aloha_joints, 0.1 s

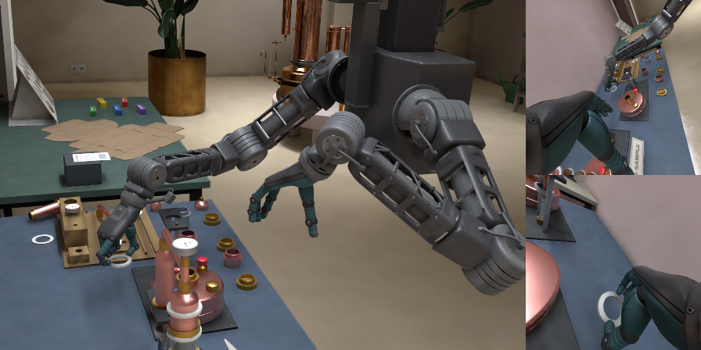R joints 42 16 -43 71 35 -61 -1, 656 -84 86, 1 -6 -100, 84 55 -3, 33, tips 15 14 109, 16 79 108, 6 45 64, -10 43 57. L joints 4 57 16 131 89 -91 -18, 390 300 332, 0 -1 -100, -58 82 0, 96, tips 15 12 123, 21 -106 124, 4 -106 125, -13 -107 122. Torso joints 348. Base. Camera 839 1359 851, -33 -88 -35, -94 33 5
[0.073, 1.001, 0.284, 2.287, 1.547, -1.581, -0.308, 1.00, 0.015, 0.012, 0.123, 0.021, -0.106, 0.124, 0.004, -0.106, 0.125, -0.013, -0.107, 0.122, 0.733, 0.274, -0.751, 1.245, 0.609, -1.058, -0.019, 0.35, 0.015, 0.014, 0.109, 0.016, 0.079, 0.108, 0.006, 0.045, 0.064, -0.010, 0.043, 0.057, 0.348, 0.000, 0.000, 0.000]

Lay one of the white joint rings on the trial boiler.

[0.071, 1.001, 0.286, 2.288, 1.547, -1.581, -0.309, 1.00, 0.015, 0.012, 0.123, 0.021, -0.106, 0.124, 0.004, -0.106, 0.125, -0.013, -0.107, 0.122, 0.708, 0.244, -0.788, 1.380, 0.489, -1.168, 0.177, 0.19, 0.017, 0.033, 0.104, 0.019, 0.062, 0.102, 0.006, 0.045, 0.064, -0.010, 0.043, 0.057, 0.348, 0.000, 0.000, 0.000]
